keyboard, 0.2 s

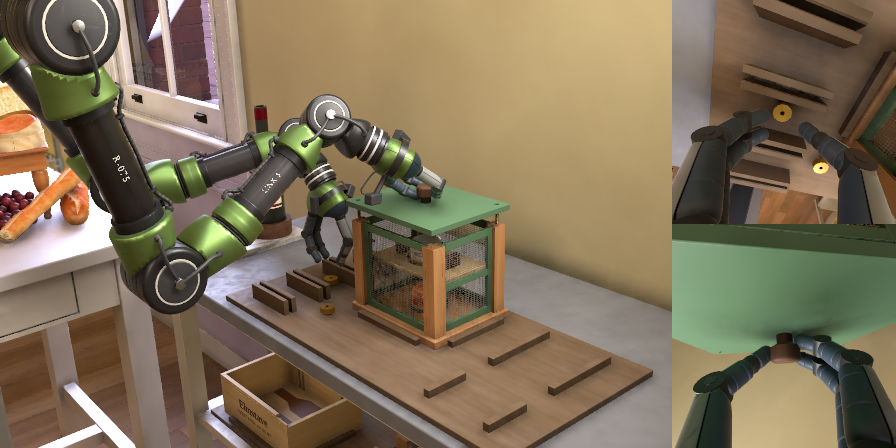R 130 440 1363, 50 66 56, -74 0 67, 23, tips 0 -20 144, 12 20 146, -12 20 146. L -45 613 1513, 0 100 0, 76 0 -65, 31, tips 0 24 145, 12 -24 146, -12 -24 147. Base. Camera 688, -2 34 94, 100 6 0

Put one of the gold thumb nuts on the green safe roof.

R> d1 f4 x15 L> x1
